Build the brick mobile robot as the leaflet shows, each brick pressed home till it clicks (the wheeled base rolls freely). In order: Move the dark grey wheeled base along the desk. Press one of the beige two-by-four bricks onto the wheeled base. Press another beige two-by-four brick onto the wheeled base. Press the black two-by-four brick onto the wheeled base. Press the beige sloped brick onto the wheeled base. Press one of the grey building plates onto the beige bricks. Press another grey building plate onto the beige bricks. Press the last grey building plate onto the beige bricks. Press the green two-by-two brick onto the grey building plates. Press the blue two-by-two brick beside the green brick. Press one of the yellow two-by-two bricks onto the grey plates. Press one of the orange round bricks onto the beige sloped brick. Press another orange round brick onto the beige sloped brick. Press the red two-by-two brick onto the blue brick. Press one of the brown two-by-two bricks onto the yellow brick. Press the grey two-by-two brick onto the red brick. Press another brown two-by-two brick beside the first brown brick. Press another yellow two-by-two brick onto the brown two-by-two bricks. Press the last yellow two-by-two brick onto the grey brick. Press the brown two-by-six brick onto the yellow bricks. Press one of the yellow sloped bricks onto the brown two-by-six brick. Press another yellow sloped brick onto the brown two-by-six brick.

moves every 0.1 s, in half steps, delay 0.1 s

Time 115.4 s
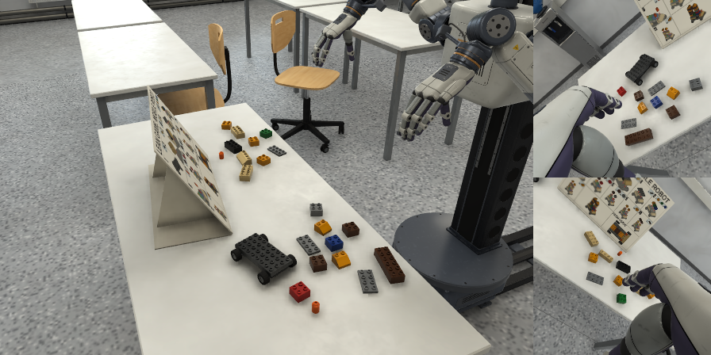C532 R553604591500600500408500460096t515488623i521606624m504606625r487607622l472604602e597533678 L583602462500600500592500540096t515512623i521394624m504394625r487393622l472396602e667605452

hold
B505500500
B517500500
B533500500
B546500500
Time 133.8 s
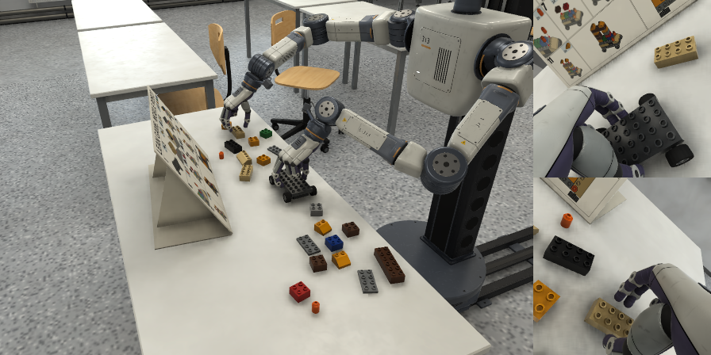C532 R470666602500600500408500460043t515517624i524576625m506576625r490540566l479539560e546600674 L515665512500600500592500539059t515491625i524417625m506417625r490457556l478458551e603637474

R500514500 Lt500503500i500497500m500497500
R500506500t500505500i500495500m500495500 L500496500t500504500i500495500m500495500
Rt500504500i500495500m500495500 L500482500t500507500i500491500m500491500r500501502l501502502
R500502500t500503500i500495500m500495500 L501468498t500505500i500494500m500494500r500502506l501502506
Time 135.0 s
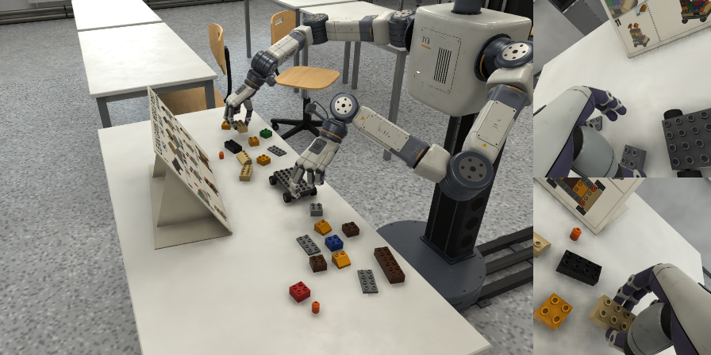C532 R474660595500600500408500461025t515526624i523566625m506566625r490540562l479540556e545599673 L526656484500600500573500569075t515498625i524408625m506408625r490459564l478461559e612634463

R569470379r500500497l500500498 L550502378500454500500l501500501e550494464
R569472377 L551504376500454500500r500501501e547492467
R569476377r500501497l500501498 L550506378499454497500r500501501e543490472
R569480377 L550508378499454497500e540490475
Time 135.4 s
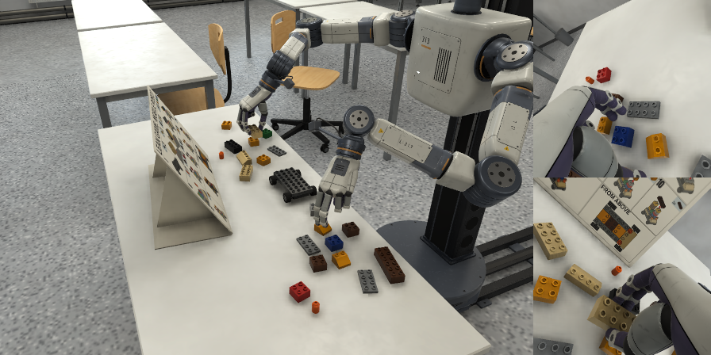C532 R488654570500600500408500461025t515526624i524566625m506566625r491540559l479540554e538599662 L536656457500600501546500589075t515498625i524408625m506408625r490459566l479461560e622633455

R572484376 L552510378498454499500e537490476
R572488376r499501499l500501498e469502389 L551512382500456500500e532490479
R572492376e477502383 L542512396500460500500
R569500379e486506382 L535514412498466499500
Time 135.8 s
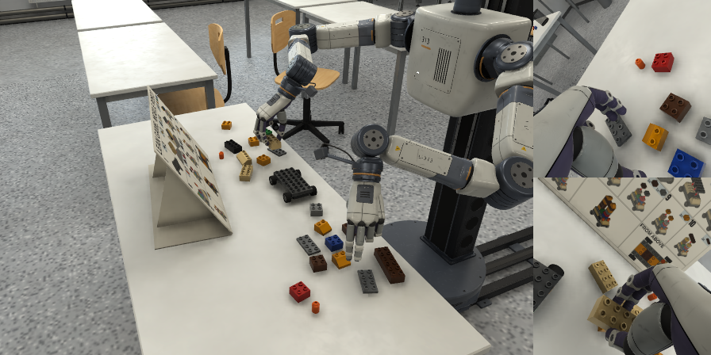C532 R502650544500600500408500461025t515526624i524566625m506566625r490541557l478541552e530600641 L546658432500600501514499599075t515498625i524408625m506408625r490460566l479461560e630631450

R562516392r500501499e496514389 L527516437498476499500
R552528410e504518404 L517518459500486500500
R532538445 L509510480500492500500
R513540479
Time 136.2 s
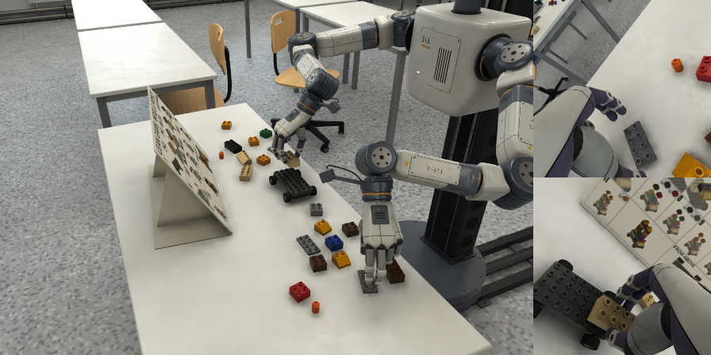C532 R515654522500600500408500460025t515526624i524566625m506566625r490542556l478542551e528603618 L551662420500600501499499600075t515498625i524408625m506408625r490460566l479461560e633630448

R501528496
R500508500
hold
hold
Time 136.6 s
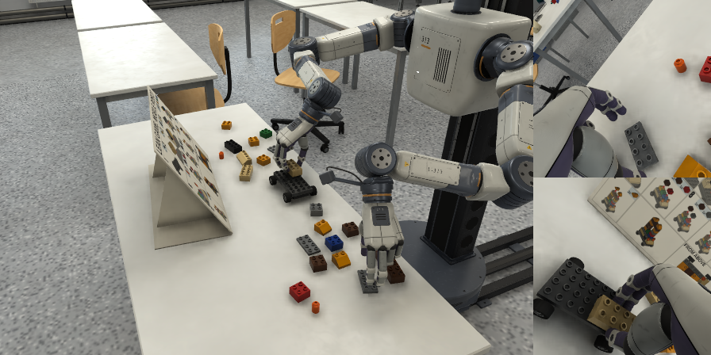C532 R515659521500600500408500460025t515526624i524566625m506566625r490542556l478542551e529606614 L551662420500600501498499600075t515498625i524408625m506408625r490460566l479461560e633630448

hold
Lt500502500i499498500m500506499
Lt500506500i496493500m499526491
Lt500510499i494490499m499540473
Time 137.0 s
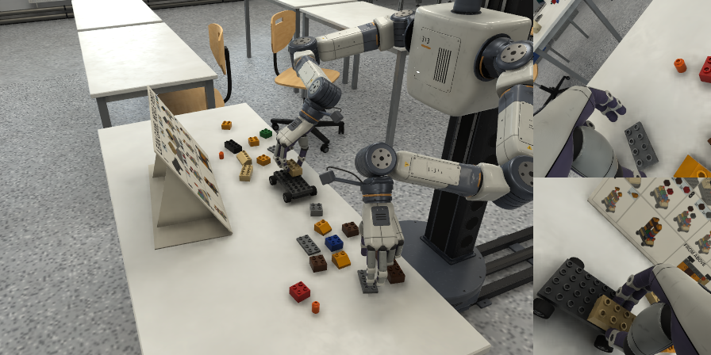C532 R515659521500600500408500460025t515526624i524566625m506566625r490542556l478542551e529606615 L551662420500600500498500600075t515499625i523407625m506412624r490460566l479461560e633630448

Lt500511498i493490498m500537458
Li496493499m499521462
Lt500505499i498496499
Li499499500m501501492
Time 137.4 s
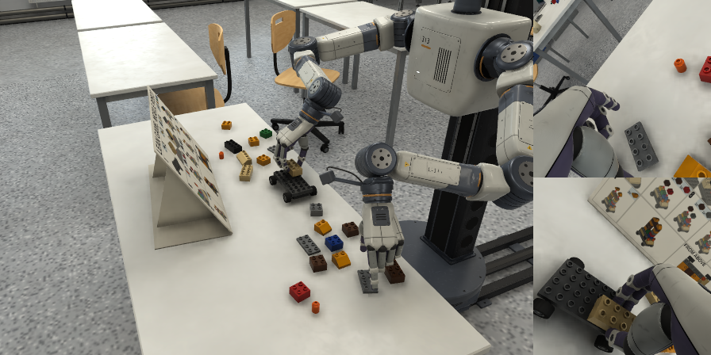C532 R515659521500600500408500460025t515526624i524566625m506566625r490542556l478542551e529606615 L551662420500600500498500600071t515511623i516395624m505456579r490460566l479461560e633630448

Lm501500497
hold
Lt500489502i499506502
R501502498 Lt500483501i499512502
R502504494500502500500 Lt500485498i500512501
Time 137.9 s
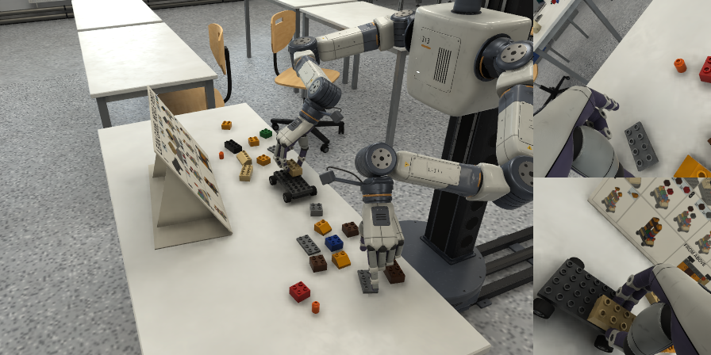C532 R515659521500600500408500460025t515526624i524566625m506566625r490542556l478542551e529606615 L551662420500600501498499600069t515510623i515396624m506456575r490460566l479461560e633630448

Lt500489493i500511497
R499504497 Lt500492490i500510491
R497506501 Lt500497495i500509489
R497506501 Lt500496492i500504492
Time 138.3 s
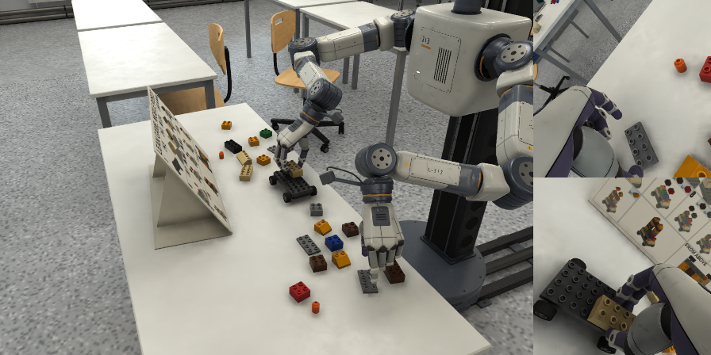C532 R515659520500600500408500461025t515526624i524566625m506566625r490542556l478542551e529606614 L551662420500600501498499600041t515491618i515413622m506456575r490460566l479461560e633630448

Li500502495
R500502500 Lt500494497i500503500m500500499r500500499l500500499
Lt500499498i500502497m500501500r499500500l500501500
Lt500497499i500503499m500500499r500500499l500500499
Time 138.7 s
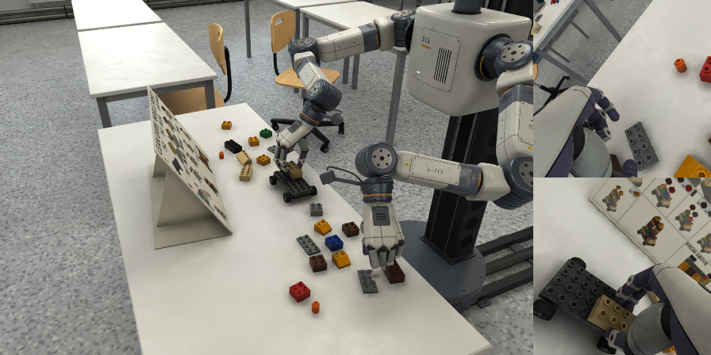C532 R515660520500600500408500461025t515526624i524566625m506566625r490542556l478542551e529607614 L551662420500600501498500600034t515487611i515419613m506456574r490460566l479461560e633630448

R500504500 Lt500494499i500505499m500500497r500500497l500500498
R500508500 Lt500502500i500498500m499500500r500500501l501500500
R500516500 Li500497498m500500501l500500501
R500526500 Lt500504499i500497498m500500502r500500502
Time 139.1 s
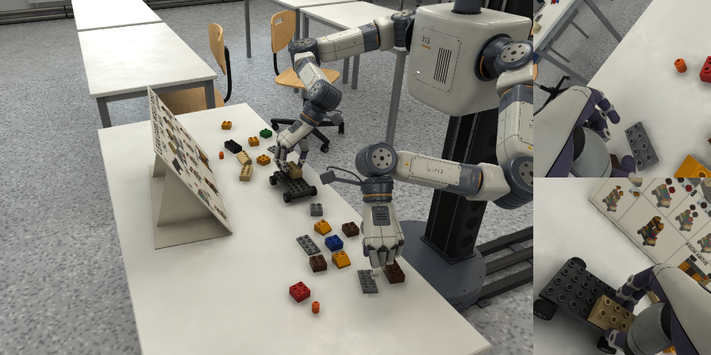C532 R515660520500600500408500461025t515526624i524566625m506566625r490542556l478542551e529607614 L552662420500600500498500600030t515484610i515421612m506456573r490460565l479461559e633630448

R499534502
R497540503
R497542503
R499540504
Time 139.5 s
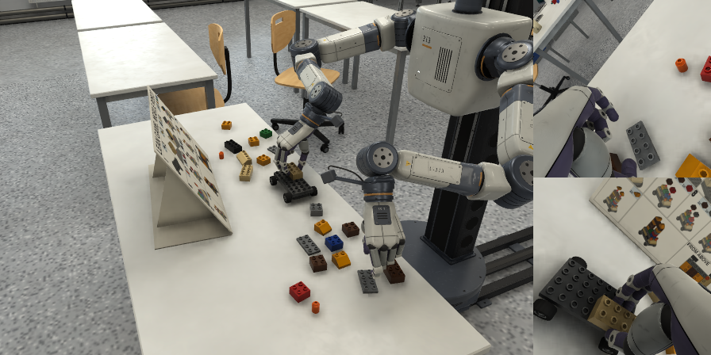C532 R515661520499600499408498461025t515525624i524565625m506565625r490542556l478542551e530608614 L552661420500600500498500600033t515486609i515420610m506456574r490460566l478461560e633630448

hold
hold
R498540506
hold
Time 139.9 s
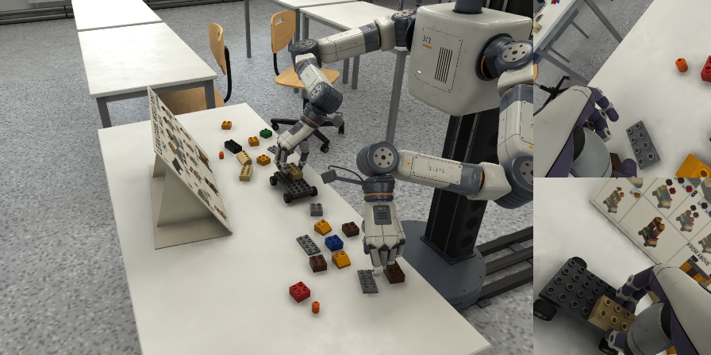C532 R515661520498600498408498461025t515525624i524565625m506565624r490542556l478542551e530608613 L552661420500600500498500600033t515486609i515420610m506456574r490460566l478461560e633630448

R499530504503500497500
R499512502503500499500e499498504
R500502500500500500500t501517496i499492498m500492498e497492501
R500500500t500499500i500499500m500499500
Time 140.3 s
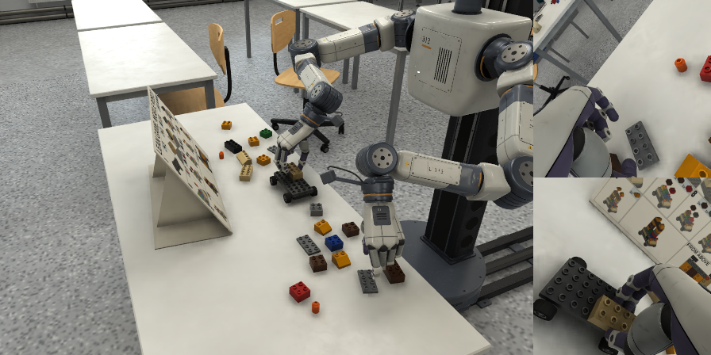C532 R515661520499600498408498461025t515525624i524565625m506566625r490542556l478542551e530608614 L552662420500600500498500600033t515486609i515420610m506456574r490460566l478461560e633630448

Rt500498500i500502500m500502500
R499500502t500496500i500504500m500504500
R500492500t500493500i500508500m500509500r500499502l500499501
R500476500i500508500m500508500r500497503l501497503
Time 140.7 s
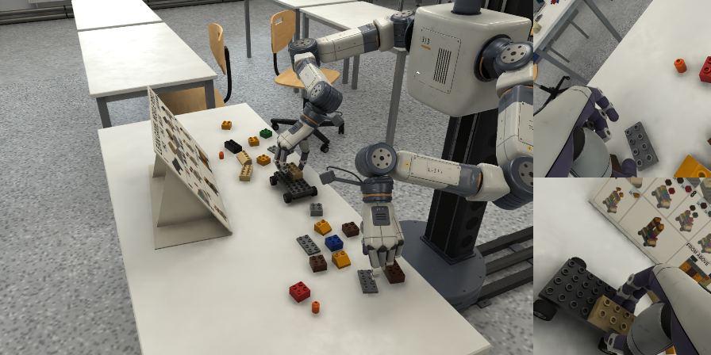C532 R515661520499600498408498461033t515521624i524569625m506569625r490542556l478542551e529607614 L551662420500600501498499600033t515486609i515420610m506456574r490460566l478461560e633630448

R496466501500498500500t500491500i500511500m500511500r500499506l500498505
R489464503500492500500t500484500i500518500m500518500r500500504l500499503
R474470508500476500500m500515500r500500503l500500502
R453480516500458500500r500500502l500501503
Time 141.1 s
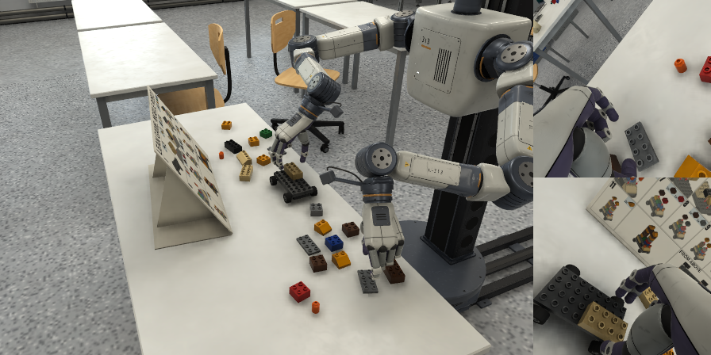C532 R514654520499600498410498457064t515507624i524586626m507587625r490540562l478539555e529604615 L551662420500600501498499600033t515486609i515420610m506456574r490460566l478461560e633630448

R431492524503442499500r500500502
R420500527503430499500r500500502e497480554
R418506526501428498500r500500502l501500501e498474539
R422510525498434499500t500501500r500500502
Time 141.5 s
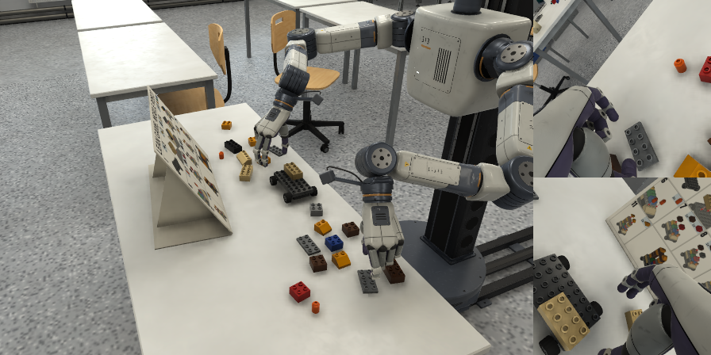C532 R500653525500600500437500423075t515501624i524591625m507592625r490540564l478540558e528601625 L551662420500600501498499600033t515486609i515420610m506456574r490460566l478461560e633630448

R429512523500442500500
R436516521500448500500r500500501l500499501
R446520516499452502500
R460524512499464502500
